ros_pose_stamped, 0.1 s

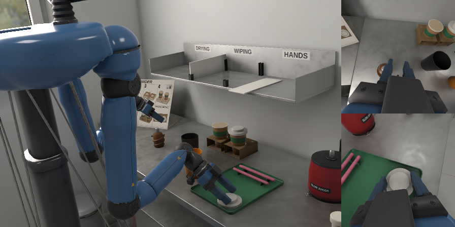R 406 -290 35, 37 -63 -68, -87 -50 0, 66. L 518 296 166, 70 -12 -71, -17 -99 0, 31. Base. Camera -349 -1077 724, 54 78 -31, 80 -59 -10
right_pose: {position: {x: 0.4064, y: -0.2903, z: 0.0352}, orientation: {x: 0.795, y: -0.458, z: 0.345, w: 0.200}}
right_gripper: {position: 0.0661}
left_pose: {position: {x: 0.5181, y: 0.2963, z: 0.1663}, orientation: {x: 0.921, y: -0.079, z: 0.381, w: 0.033}}
left_gripper: {position: 0.0308}
base: {forward: 0.0000, left: 0.0000, turn_left: 0.000}

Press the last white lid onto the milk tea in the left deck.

right_pose: {position: {x: 0.4063, y: -0.2902, z: 0.0340}, orientation: {x: 0.795, y: -0.457, z: 0.345, w: 0.199}}
right_gripper: {position: 0.0631}
left_pose: {position: {x: 0.5179, y: 0.2965, z: 0.1660}, orientation: {x: 0.921, y: -0.079, z: 0.381, w: 0.033}}
base: {forward: 0.0000, left: 0.0002, turn_left: 0.000}
